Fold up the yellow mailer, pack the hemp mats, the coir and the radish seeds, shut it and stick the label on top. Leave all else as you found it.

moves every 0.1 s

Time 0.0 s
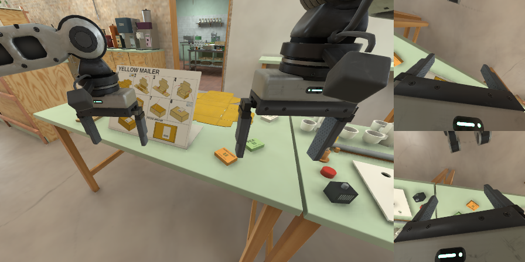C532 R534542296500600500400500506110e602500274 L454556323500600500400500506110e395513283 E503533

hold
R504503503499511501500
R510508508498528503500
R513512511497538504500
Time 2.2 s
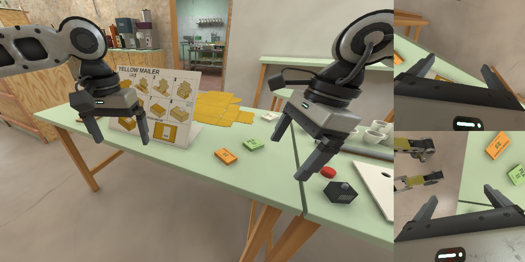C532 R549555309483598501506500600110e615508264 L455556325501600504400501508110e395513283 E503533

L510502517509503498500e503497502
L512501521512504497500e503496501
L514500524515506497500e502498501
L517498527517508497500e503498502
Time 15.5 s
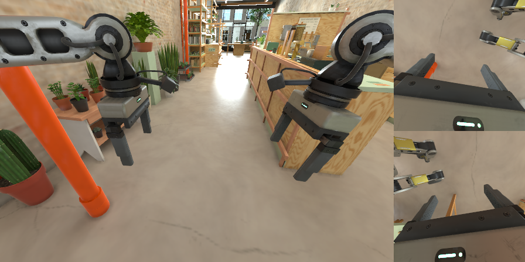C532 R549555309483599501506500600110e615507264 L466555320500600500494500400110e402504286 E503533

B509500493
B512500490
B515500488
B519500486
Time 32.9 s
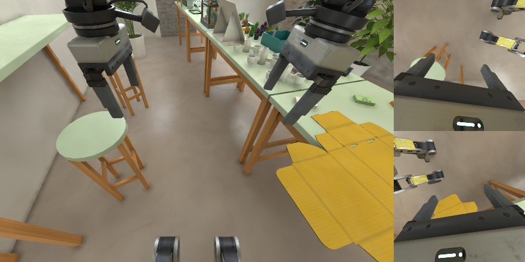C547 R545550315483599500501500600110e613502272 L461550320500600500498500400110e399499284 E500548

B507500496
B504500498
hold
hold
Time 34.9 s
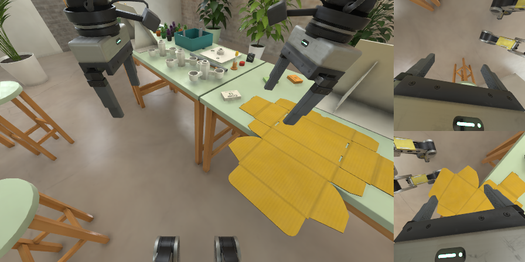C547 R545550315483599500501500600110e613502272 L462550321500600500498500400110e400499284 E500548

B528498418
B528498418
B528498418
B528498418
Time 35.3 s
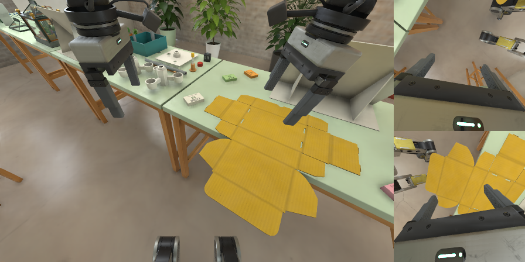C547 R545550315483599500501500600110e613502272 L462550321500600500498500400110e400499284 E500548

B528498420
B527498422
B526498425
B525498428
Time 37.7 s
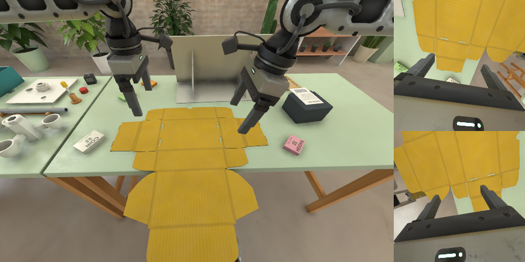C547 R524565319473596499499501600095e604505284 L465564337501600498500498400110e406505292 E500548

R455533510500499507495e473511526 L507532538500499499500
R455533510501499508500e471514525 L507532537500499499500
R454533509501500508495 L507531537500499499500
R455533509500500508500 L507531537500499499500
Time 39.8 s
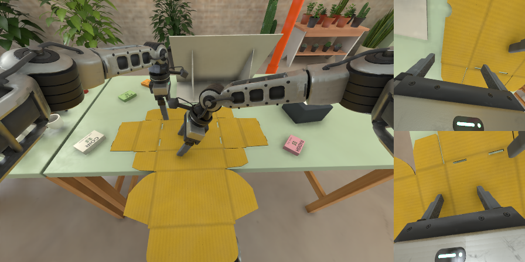C547 R486604329453588498496500600080e575531304 L471600369504600496504496400110e439532308 E500548

R500509503 L500513500
L499509501
hold
hold
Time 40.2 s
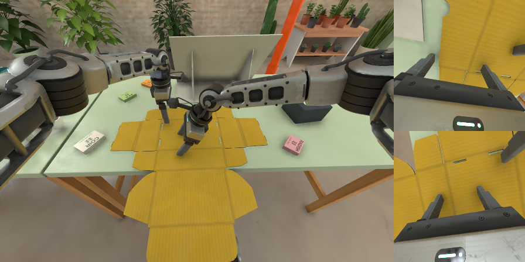C547 R486604329452588498496500600080e574531304 L471603369504600496504496400110e440534308 E500548

hold
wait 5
L499502502
hold
hold
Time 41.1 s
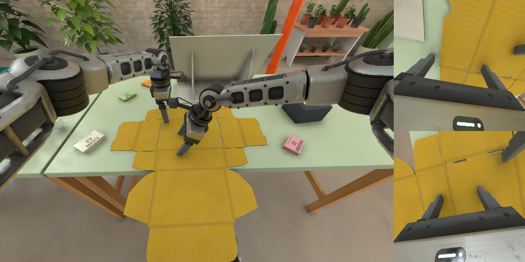C547 R486604329452588498496500600080e575531304 L471603370504600496504496400110e440534308 E500548

hold
L500506501
L500510501
L500508500
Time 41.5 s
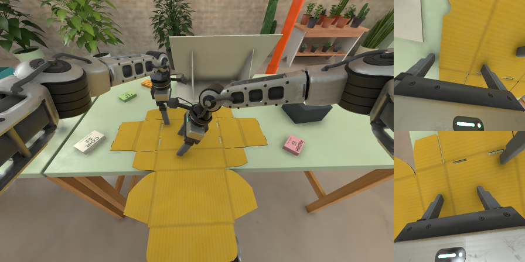C547 R486604329452588498496500600080e574531304 L471605370504600496504496400110e440535308 E500548

L500503498
L500501494
L500501491
L500501494
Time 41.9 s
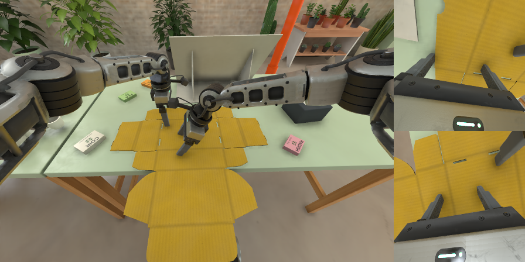C547 R486604329452588498496500600080e575531304 L471605367504600497504497400110e437534307 E500548

hold
R501509502 L500501498
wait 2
L500499498
L500497497
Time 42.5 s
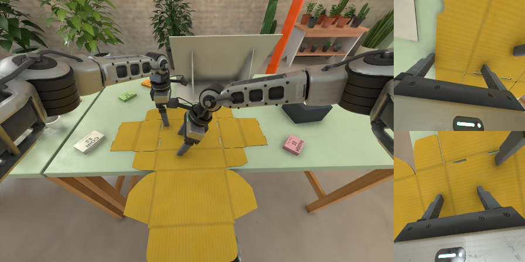C547 R486604329452588498496500600080e575531304 L471605367504600497504497400110e436533307 E500548

L500495497
L500493497
L501490496
L501488494
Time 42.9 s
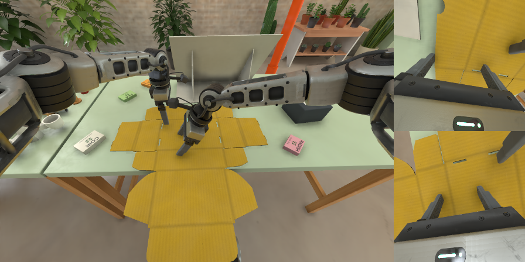C547 R486604329452588498496500600080e575531304 L471602367504600497504497400110e434531307 E500548

L501486493
L501486491
L501487490e492486498
Re496500501 L501490492
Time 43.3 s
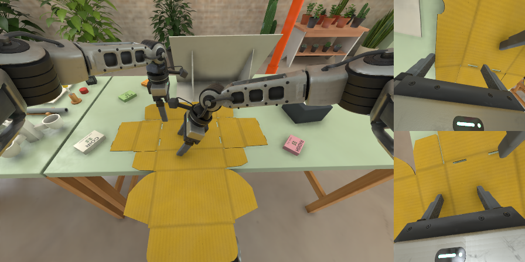C547 R486604329452588498496500600080e575531304 L471595364504600497504497400110e431526307 E500548

L500500506
L500512520
L500525517
L500530505
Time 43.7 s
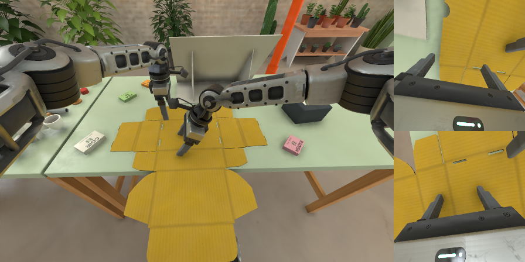C547 R486605329452588498496500600080e574531304 L471600369504600496504495400110e438531308 E500548

L499519497
L500502494500500499486
L500486493501500496500
L500478493501500493470
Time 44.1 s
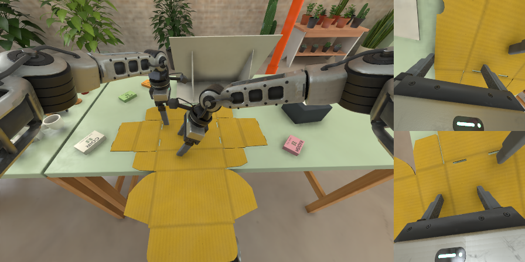C547 R486605329452588498496500600080e574531304 L471602367506600497504496400110e434531307 E500548

L500478490500500490500
L500482488499500489460
L501491481498501490473
L502497481498501491473
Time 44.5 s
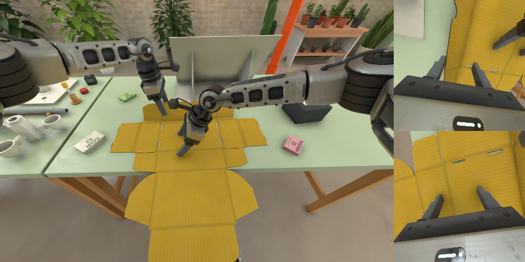C547 R486605329452588498495500600080e574531305 L471592363521598499503498400062e421526304 E500548

L501499482498501492500
L500499482498500493495
L500503479
L500508476
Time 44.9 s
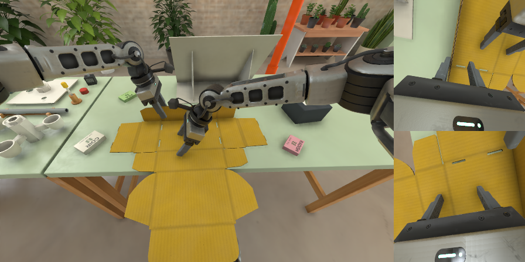C547 R486605329452588498495500600080e574531304 L472591355531595498503497400041e411527300 E500548

L500515477
L500521480
L500525483
L500525488
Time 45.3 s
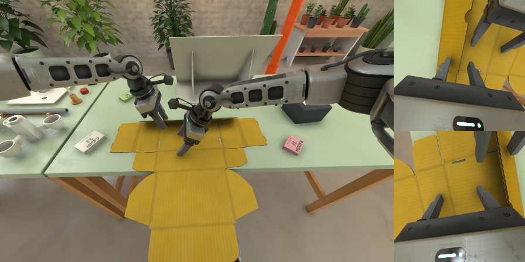C547 R486605329452588498495500600080e574531305 L472597347531595499503498400041e406528297 E500548

L499521491498501500500
L499517495
L499503505
L498488518
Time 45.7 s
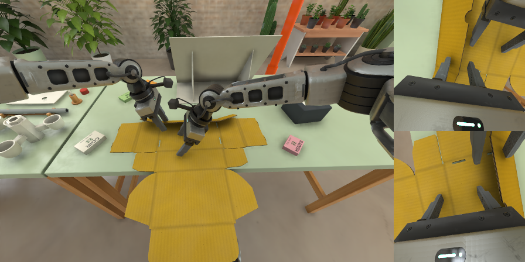C547 R486605329452588498495500600080e574531305 L472597347531595499502498400040e406528297 E500548

L497484531497500504500
L496490537498500508500
L496497539498500514500
R501506503 L493500537499500518497
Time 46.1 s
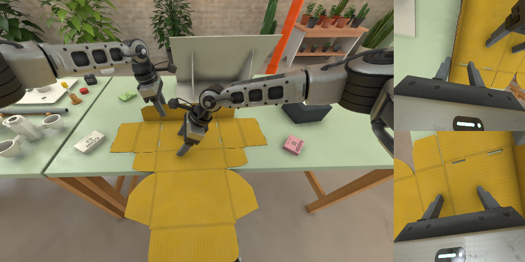C547 R486605329452588498495500600080e574531305 L470592361520598496503495400040e420527304 E500548

R501486501 L483500523501500515500
R504465502500501498492 L472501508503499510496
R516461511501500492500 L466500500503499507500
R533473524501500485484 L470501498503500505500
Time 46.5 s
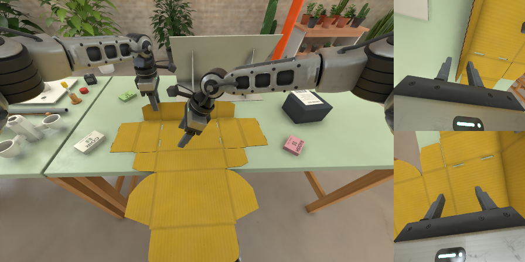C547 R490594331457590499496500600072e576523304 L460592366503600499504498400036e424525305 E500548

R541481532501500481500 L482502500
R543483533500500480491 L494501500500500502500
R544483534500500480500 L499500500500500501500
R545484535501500481492
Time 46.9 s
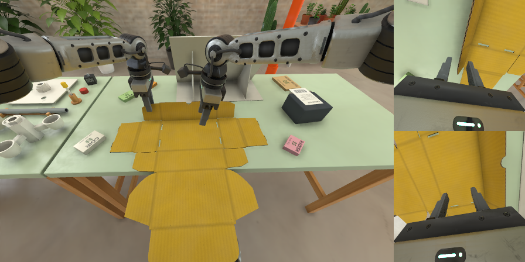C547 R508585345485599499496501600053e573516303 L455592366500600500504500400036e421524304 E500548

R543489536501500485500
R541495537501500491493
R539500538501500496500
R536505537
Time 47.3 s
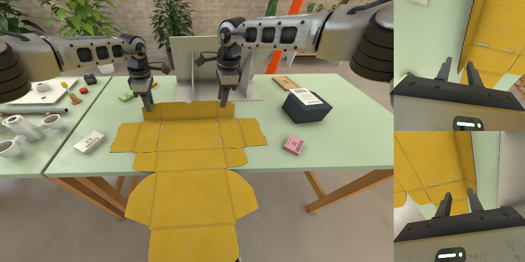C547 R527582361499600500496500600038e570516304 L455592366500600500504500400036e421524304 E500548

R525520527
R513534514
R505526506
R501509502501500499497
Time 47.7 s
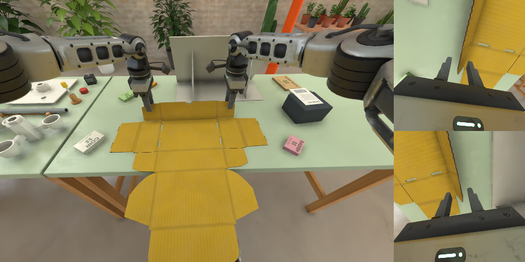C547 R534592368500600500496500600038e567524305 L455592366500600500504500400036e421524304 E500548

hold
R499500500500500500500 L500500500
hold
hold
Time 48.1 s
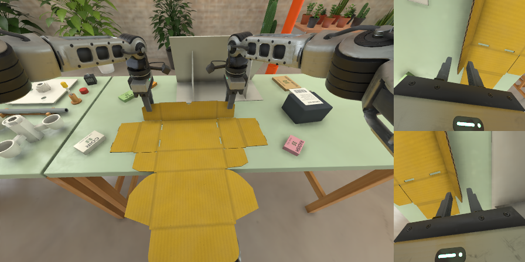C547 R534592369500600500496500600035e566525306 L455592366500600500504500400036e421524304 E500548

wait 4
L500499499
hold
L500500500
hold
R500500499500500500472 L500501499500500500471
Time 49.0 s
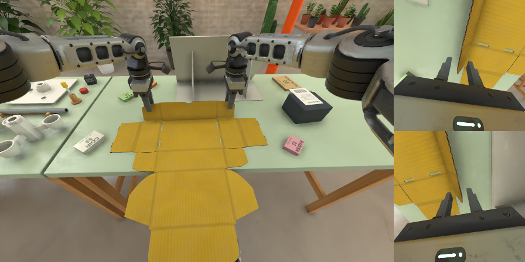C547 R534592369500600500496500600035e566525306 L455592366500600500504500400036e421524304 E500548

R498500496500499500500 L498500494500499500500
R497500493500499500477 L497500490500499500464e490492495
R498501490e508493498 L498500488e489493495
R499504489500502500500 L500503488500497500500
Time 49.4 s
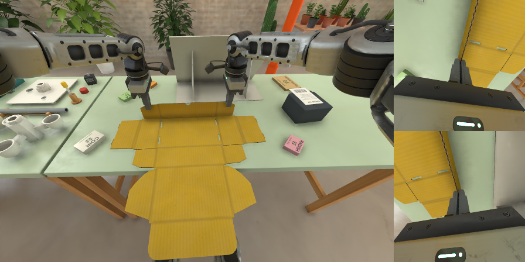C547 R533591366500600501496499600002e569522305 L455591362500600501505501400002e417521302 E500548

R499503487499513500500 L501503487499486500500
R499503486499526500500 L502503487499474500500
R497503486499535500500 L505503487499465500500
R495503485499540500500 L507503486499461500500
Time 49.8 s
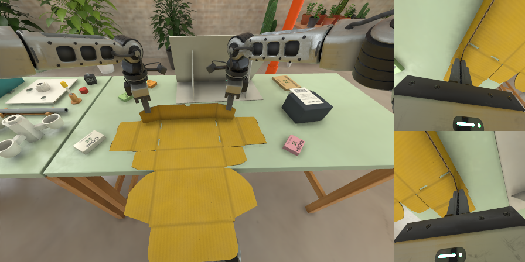C547 R533591361500600501529499596002e573519304 L455591357500600501539501408002e414520300 E500548

R493503486499541500500 L509503486498459500500
R491503488499542500500 L511503488498459500500e503493500
R489503489499542500500 L513503489499459500500
R488503491499542500500e492491500 L514503491499459500500
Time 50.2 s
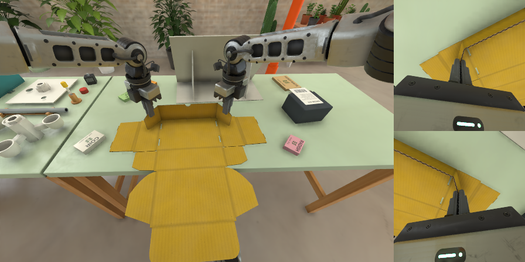C547 R529591356500600501580500560002e574515303 L459591352500600501585501448002e413517300 E500548

R487503493499542500500 L516503494498459499500
R487503496499542499500 L516502496498458499500
R486503498499542500500 L516503498499458500500
R486503500499542500500 L516503501499459500500
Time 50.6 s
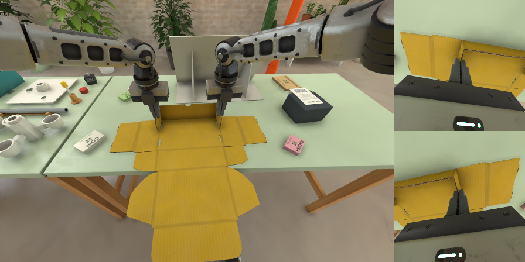C547 R522591353500600501600500502002e569512303 L466591351500600501600500509002e418515301 E500548

R487503503499542500500 L516503504499459499500
R488503505499542500500 L515503506499459499500
R488503507499542499500 L514503508499458500500e519497505
R489503509499544499500e482508503 L512503510499457500500
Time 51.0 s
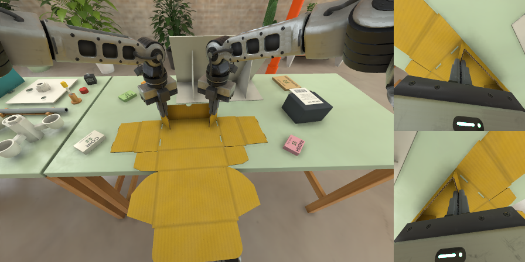C547 R516591355500600500582501443002e562512304 L472591353500600500575500566002e425514303 E500548

R491503511499544500500e484510503 L510503512500457500500
R493503512500541500500 L508503513500460500500
R497503508500526499500 L504503509500475500500
R500503502499508499500 L501503503500493500500
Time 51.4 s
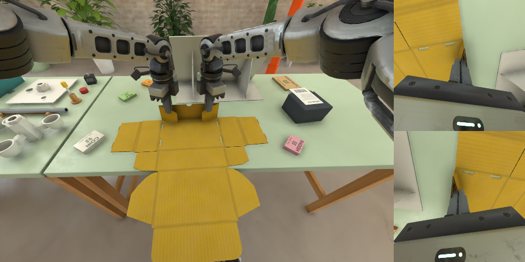C547 R513591360499600501540501409002e556515305 L475591358500600500532500595002e431514305 E500548

R503503497499491499500 L499503498500508500500
R506503494499480499500 L497503494500519500500
R507503493500476499500 L496503492500525500500
R507503493500475499500 L495503492499526500500
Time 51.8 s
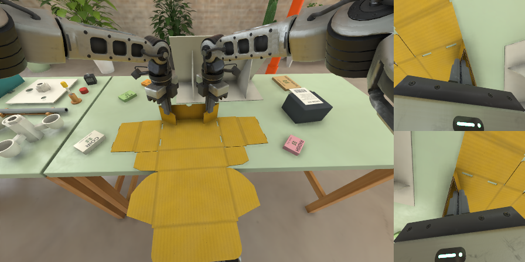C547 R514591357500600501560501420002e559514305 L474591356500600501552499585002e428514304 E500548

R508503494499474499500 L494503493499526500500
R509503495499474499500 L493503493499526500500
R509503496499474500500 L492503494499526500500
R510503496499473500500 L491503494499528500500
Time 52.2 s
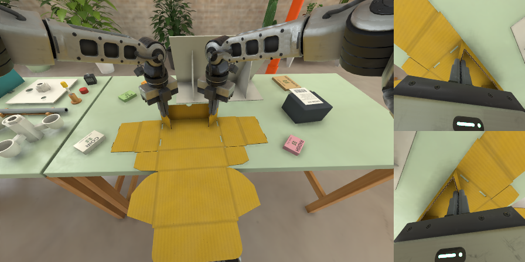C547 R517591355500600501586501449002e564514305 L471591353500600501580499560002e424514303 E500548

R513503496499464499500 L488503494499536500500
R515503496499457499528 L485503494499542501528
R510503498499471500500 L489503496499529500500
R504502500500489500500 L495502499499511500500
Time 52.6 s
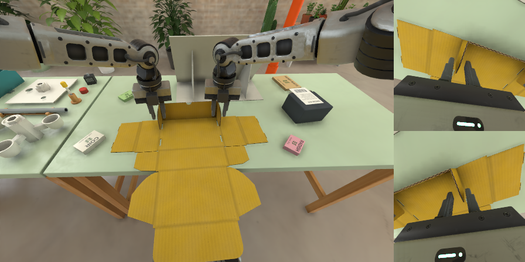C547 R522592353500600500600500496030e570515304 L466592350500600500599500514030e418515301 E500548

L499499500500502500500
R501496500500500500506 L500496500500501500506
R503482500499498500500 L497482500500502500500
R508469498500496501511 L492469498500503499511
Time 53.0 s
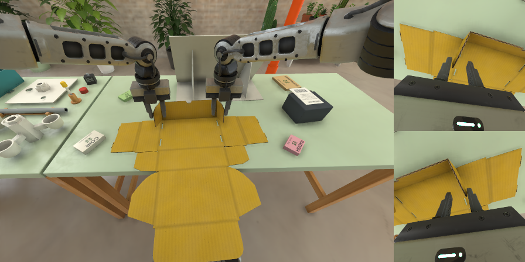C547 R523589353500600500600500499036e571513303 L466589350500600500599500511036e417514300 E500548

R522476494500497502500 L479475492501503497500e476486485
R536490491500498504511 L465490487500503496511
R543497491499498505500 L459498485500502495500
R543500491499498505511e540498481 L458500485500502496511
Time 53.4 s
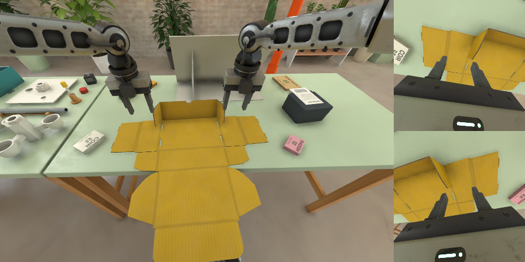C547 R537582350494600500600506503058e586509297 L453582346506600501600494506058e403511292 E500548

R539510492 L462510487500501497500
R535522493500499501511 L466522490500501499511
R533531495 L468531492
R530531496 L471531492499500500500
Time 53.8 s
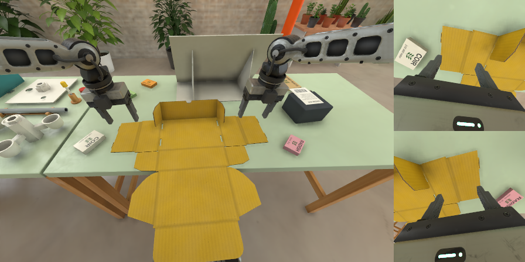C547 R553590347491600500599509505080e598513291 L437590341508600501600492504080e392516284 E500548

R518519497 L483519495
R506506499 L494506499
hold
hold
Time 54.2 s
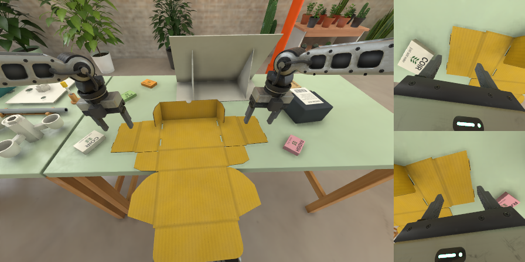C547 R557595346491600500600509505080e600515290 L432595340509600500600491505080e390518282 E500548

R499500500
hold
hold
hold
R501513506500499500500 L502513501500499500500
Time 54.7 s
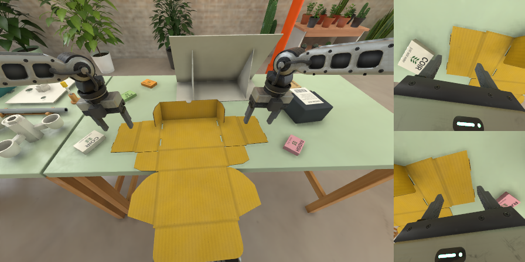C547 R557595346492600500600508505080e600515290 L432595340508600500600492505080e390518282 E500548

R502525510500498500500 L503526502500498500500
R501526508 L502527501500498500500e505508507
R499518503 L502518500e504504505
R496510500 L504509500
